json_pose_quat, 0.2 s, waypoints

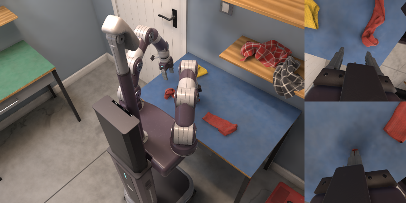R 458 42 790, 16 -15 -98, -68 -74 0, 2. L 442 271 881, 3 -14 -99, -98 -21 0, 67. Base. Camera -427 -601 2066, 41 51 -76, 71 -70 -9
{"right": {"position": [0.458, 0.042, 0.790], "rotation": [0.040, 0.926, -0.360, 0.104], "gripper": 0.002}, "left": {"position": [0.442, 0.271, 0.881], "rotation": [0.046, 0.776, -0.626, 0.057], "gripper": 0.067}, "base": [0.000, 0.000, 0.000]}

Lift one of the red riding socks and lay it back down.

{"right": {"position": [0.462, 0.040, 0.790], "rotation": [0.032, 0.965, -0.234, 0.118], "gripper": 0.001}, "left": {"position": [0.421, 0.235, 0.851], "rotation": [0.051, 0.743, -0.665, 0.053], "gripper": 0.068}}
